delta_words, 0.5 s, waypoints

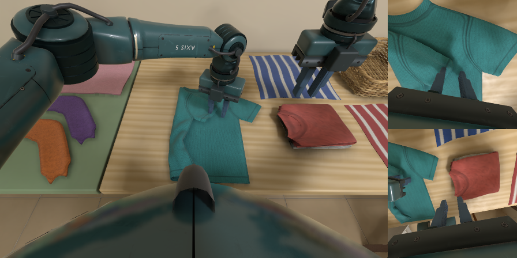R 248 265 317, 0 100 -1, 100 0 0, 23. L 71 402 385, -1 100 -1, 91 1 -41, 30. Base. Head 0 52. Camera 425, 0 79 62, 100 0 0

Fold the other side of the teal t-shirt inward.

R right 0 tipaway 0 L right 15 up 24 near 6 tipaway 0 B499499500 E501500
